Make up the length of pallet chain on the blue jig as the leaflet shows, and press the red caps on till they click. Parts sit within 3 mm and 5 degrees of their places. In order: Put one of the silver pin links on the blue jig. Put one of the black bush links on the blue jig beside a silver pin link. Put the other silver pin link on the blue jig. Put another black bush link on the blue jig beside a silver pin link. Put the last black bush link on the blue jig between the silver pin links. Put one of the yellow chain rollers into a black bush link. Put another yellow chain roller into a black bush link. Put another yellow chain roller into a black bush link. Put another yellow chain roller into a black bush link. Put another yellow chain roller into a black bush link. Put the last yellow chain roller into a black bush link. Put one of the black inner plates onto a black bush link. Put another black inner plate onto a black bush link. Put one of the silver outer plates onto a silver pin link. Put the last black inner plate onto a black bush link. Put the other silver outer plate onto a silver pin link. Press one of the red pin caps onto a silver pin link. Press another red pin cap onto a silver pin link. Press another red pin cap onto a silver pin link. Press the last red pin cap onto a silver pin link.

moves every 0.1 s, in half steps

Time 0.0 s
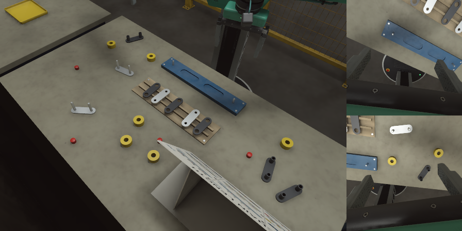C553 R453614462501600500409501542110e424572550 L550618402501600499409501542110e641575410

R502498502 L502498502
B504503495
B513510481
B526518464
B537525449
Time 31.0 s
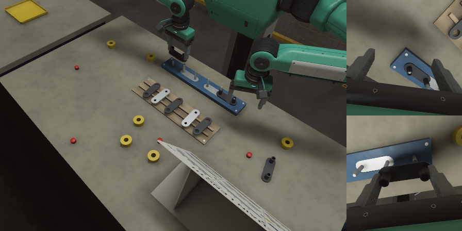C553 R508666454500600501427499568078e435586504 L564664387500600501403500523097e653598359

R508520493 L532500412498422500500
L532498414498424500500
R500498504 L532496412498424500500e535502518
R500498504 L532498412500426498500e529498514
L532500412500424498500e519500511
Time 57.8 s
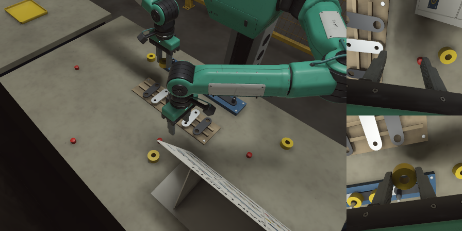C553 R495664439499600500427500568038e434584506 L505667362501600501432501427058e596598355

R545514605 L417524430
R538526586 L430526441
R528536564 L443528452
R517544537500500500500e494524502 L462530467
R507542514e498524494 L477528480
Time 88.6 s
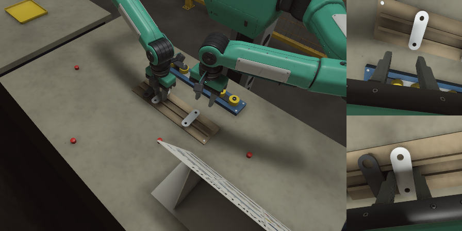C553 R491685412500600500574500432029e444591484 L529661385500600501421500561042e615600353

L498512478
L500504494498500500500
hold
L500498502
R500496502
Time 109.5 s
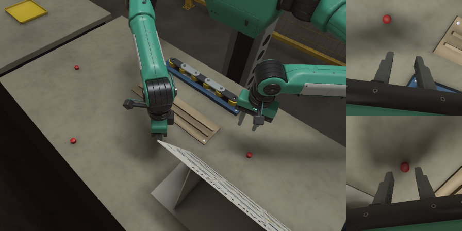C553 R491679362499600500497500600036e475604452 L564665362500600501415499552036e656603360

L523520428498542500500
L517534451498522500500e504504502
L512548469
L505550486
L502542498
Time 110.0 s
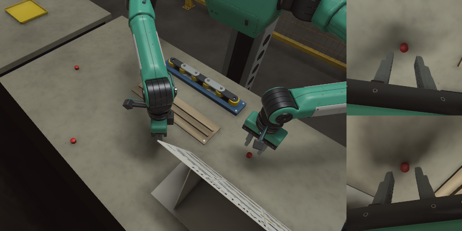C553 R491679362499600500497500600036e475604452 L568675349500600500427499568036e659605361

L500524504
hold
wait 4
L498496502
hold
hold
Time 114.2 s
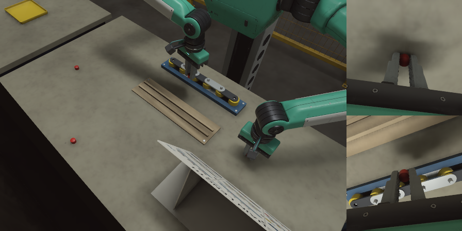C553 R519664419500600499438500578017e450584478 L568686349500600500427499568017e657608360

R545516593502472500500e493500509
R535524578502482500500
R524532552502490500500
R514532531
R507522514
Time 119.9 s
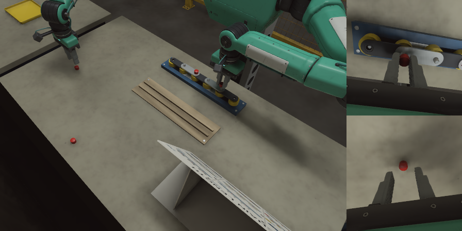C553 R396678455500600500427500568036e427597540 L549670415500600500427500568017e616605353

R502508502500500500500
hold
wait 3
R504496500 L504500500
R506496498 L504500498
hold
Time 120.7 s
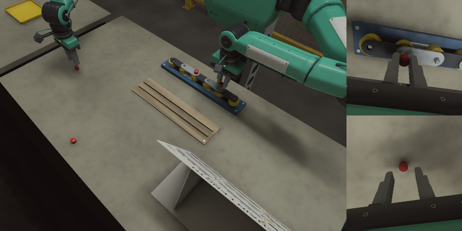C553 R396679455500600500427500568036e427598540 L550670415500600500427500568017e617605353

hold
hold
R502508502 L502504502
R502520502 L504508502
R502528500 L504510502
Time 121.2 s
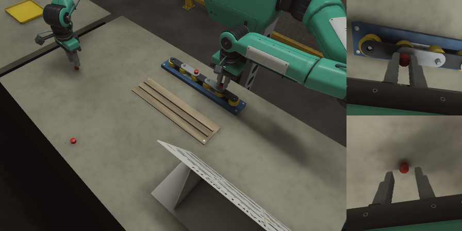C553 R397682455500600500427500568036e427599540 L550672415500600500427500568017e617606353

R502528500 L502508502
R502526500
R502524502
L502500500
R502502502
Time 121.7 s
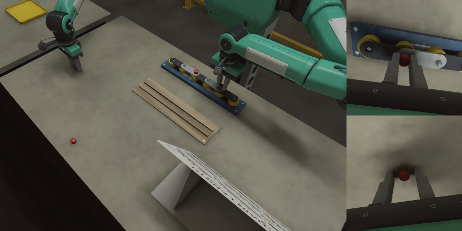C553 R397688455500600500427500568036e427602539 L550673415500600500427500568017e617607353

hold
R502498500500500500472
hold
hold
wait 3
L502504502
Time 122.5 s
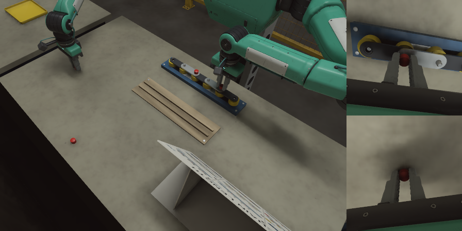C553 R397688455500600500427500568017e427602538 L550673415500600500427500568017e617607353

L502508502
L502512500
L502510500
L502512500
hold
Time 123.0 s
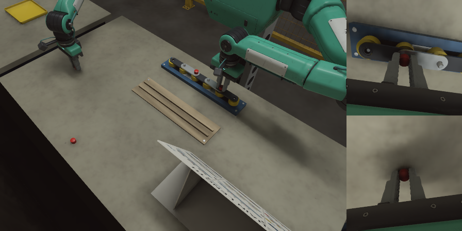C553 R397688455500600500427500568017e427602538 L550674415500600500427500568017e617607353

hold
R500478500 L502506502500500500514
R500454500e500480500 L502504502
R502422502e503462508 L502498502
R510400501 L502496500500500500500
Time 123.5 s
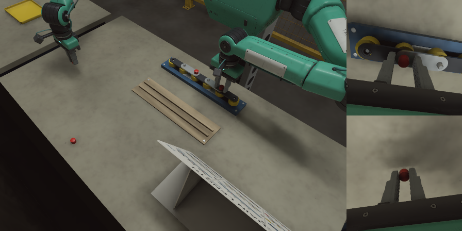C553 R396677455500600500427500568017e427598540 L550674415500600500427500568031e617608353

R538404495 L502496500
R569422487 L502492500
R597454481 L502480502
R613476478 L502464496500500500539
R621492478e501486482 L502452472
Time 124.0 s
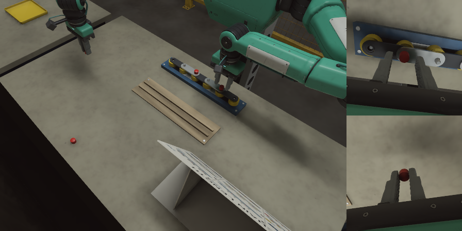C553 R418663450500600500427500568017e428590543 L550669414500600500427500568050e617606353

R621498476500500500500e500486474 L502446444
R625500475e500490468 L504454416
R623500475e501492460 L503472404
R623500475e503490452 L501484402
R619498476 L502490412
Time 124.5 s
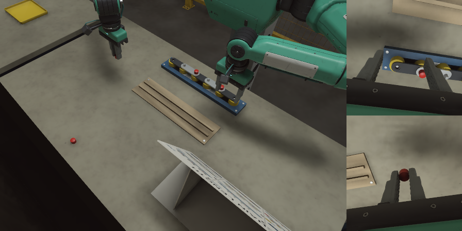C553 R450663444500600500427500568017e429587534 L550661392500600501427500568070e633600354

R621498476 L501500434
R619500478 L501510462
R621500478e513490423 L501510482
R619500478e518486417
R617498478e524490412
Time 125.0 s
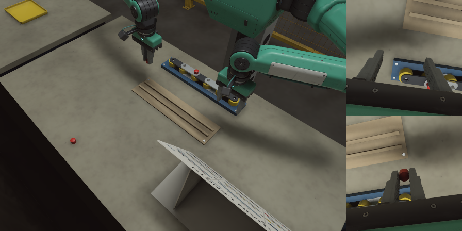C553 R478663438500600500427500568017e432584516 L550662384500600500427500568070e637601354

R619500478e528492410
R619500478
R619500478
R621498478498500500500
R619500478
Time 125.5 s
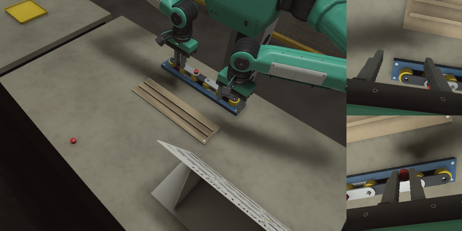C553 R509663432500600500427500568017e442582491 L550662384500600500427500568070e637601354

R617502478e563498403
R611508480e566498411
R595516483
R571524487
R544532493
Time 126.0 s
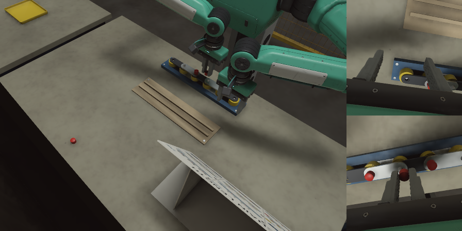C553 R537667426500600500427500568017e458583469 L551662384500600500427500568070e637601354

R522534498
R508524501
hold
hold
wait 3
R498498504 L498496504
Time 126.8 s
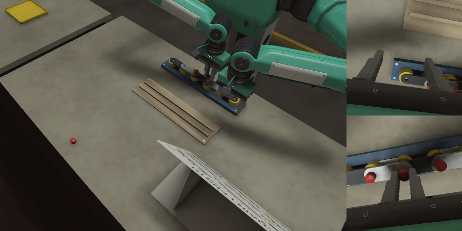C553 R539671426500600500427500568017e460586466 L550662384500600500427500568070e637601354

L498496506
R498498504
hold
hold
R500504502
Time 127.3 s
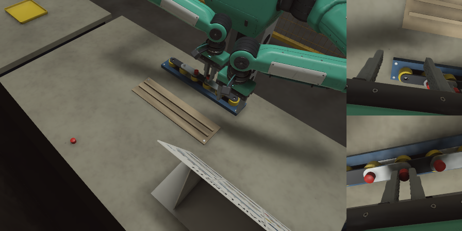C553 R538671426500600500427500568017e460586466 L550662384500600500427500568070e637601354

R500508502
R500510502
R500508502
R500506504
hold
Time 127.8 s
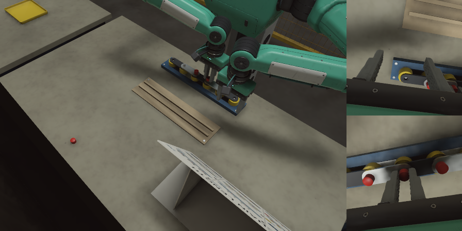C553 R538673426500600500427500568017e460587466 L550662384500600500427500568070e637601354

hold
hold
R500502502
R500508502
R500512502
R498512502
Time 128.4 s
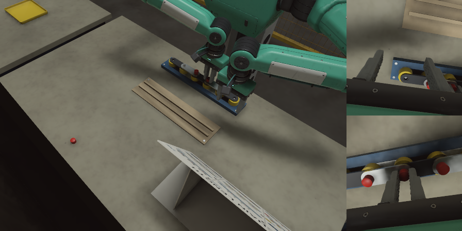C553 R539674426500600500427500568017e460588465 L550662384500600500427500568070e637601354

R498512502
hold
hold
R498508502500500500514
R498506502
R500502502
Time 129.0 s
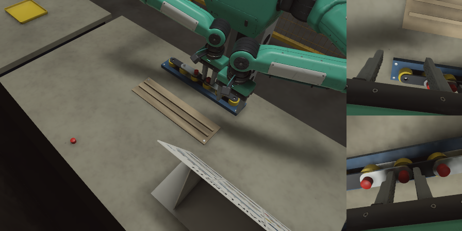C553 R538675426500600500427500568031e460589465 L550662384500600500427500568070e637601354

R500494504
R500494504
R500492502
R500476502
R494460502500500500539
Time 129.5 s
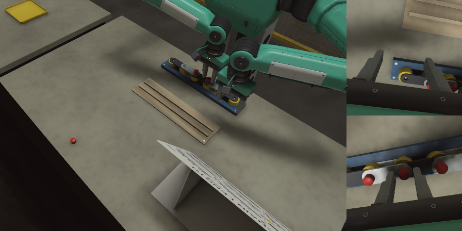C553 R538673426500600500427500568031e460587466 L550662384500600500427500568070e637601354

R472448504
R452448503
R446462502
R458484503
R476496502
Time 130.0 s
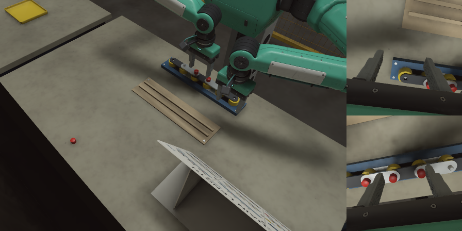C553 R528663426500600500427500568070e453582475 L550662384500600500427500568070e637601354

hold
hold
hold
B501499501
B504492509
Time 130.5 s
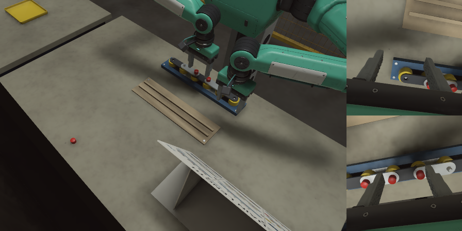C553 R527663426500600500427500568070e452582475 L550662384500600500427500568070e637601354

B510480525
B517467542
B523456555
B527450562
B527450562
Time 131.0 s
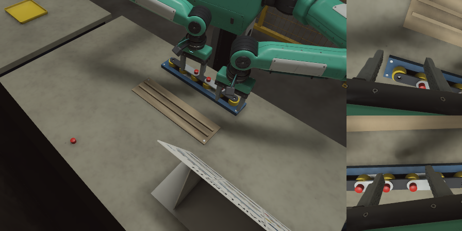C553 R519663422500600500416500554070e439582460 L549662385500600500416500554070e640601369

B525455557
B520464547
B513476531
hold
hold
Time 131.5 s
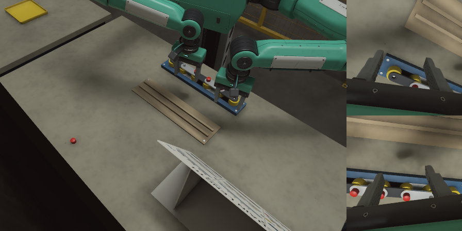C553 R515663419500600500410500544070e430582443 L549662385500600500410500544070e642601383

hold
hold
L496500500
hold
hold
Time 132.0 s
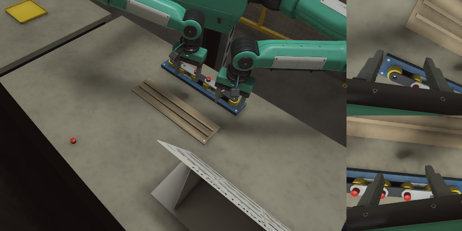C553 R516663419500600500410500544070e430582444 L550662385500600500410500544070e642601382

hold
R498498502500500500466
R481498493500502500500
R461498481500504500500
R436498466500506500500
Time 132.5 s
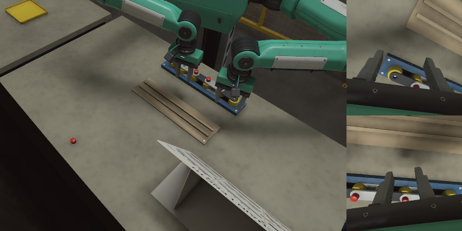C553 R511663416500600500411500545036e427583445 L550662385500600500410500544070e642601382

R415498456500508500500
R400500447500508500500
R398500445500508500500
R396498443500510500500e458506537
R394496443498510500500
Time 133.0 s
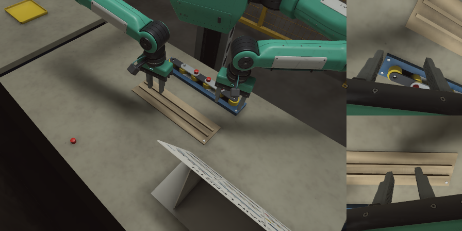C553 R487664402500600501414500552036e414585456 L550662385500600500410500544070e642601382

R396496443498510500500
R396500443500510500500
R396498441500508500500
R394498441500508502500
R394498443498510502500e494510504
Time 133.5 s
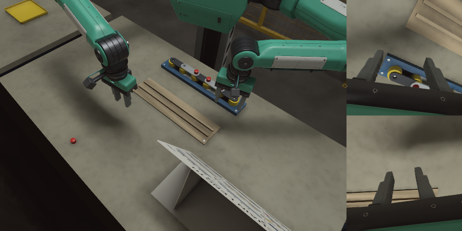C553 R457664384500600501419500559036e408589462 L550662385500600500410500544070e642601382

R394498443498510500500e500508498
R396496441498510500500
R398498441500510502500
R398500443500510502500
R402506445498508500500
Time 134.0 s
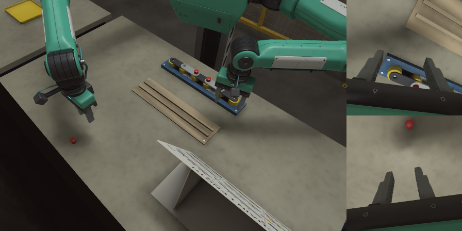C553 R429664369501600501425500566036e409592460 L550662385500600500410500544070e642601382

R416514452498506500500
R433524463
R458540475
R477554486
R494556494
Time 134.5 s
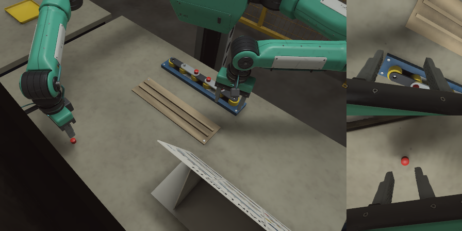C553 R416674361501600500427500568036e414600454 L550662385500600500410500544070e642601382

R498546500
R502524502
R502508504
hold
hold
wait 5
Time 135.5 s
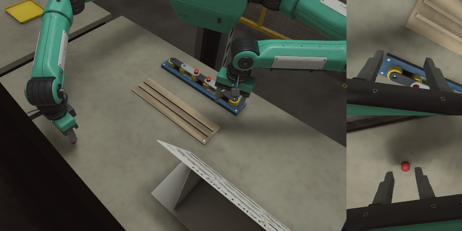C553 R416679361500600500426500568036e414604453 L550662385500600500410500544070e642601382

R500510504
R500520506
R498528506
R498530506500502500500
R498530504
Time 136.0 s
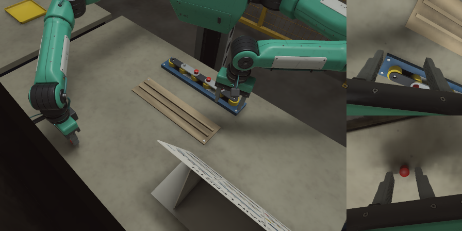C553 R416686362500600500427500568036e414607453 L550662385500600500410500544070e642601382

R500524502
R500512502
hold
R500498504
R500498504500500500472
hold
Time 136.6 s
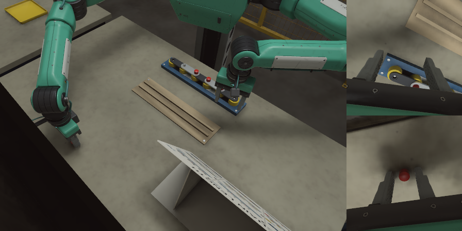C553 R416688362500600500427500568028e415609453 L550662385500600500410500544070e642601382

hold
hold
hold
hold
R502478502
R500454502
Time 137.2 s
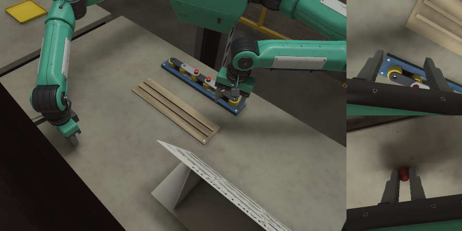C553 R416687362500600500427500568017e415608453 L550662385500600500410500544070e642601382

R500422504
R505406508e495450508
R524406524e485440519
R549422545e476444532
R571450565e467460544
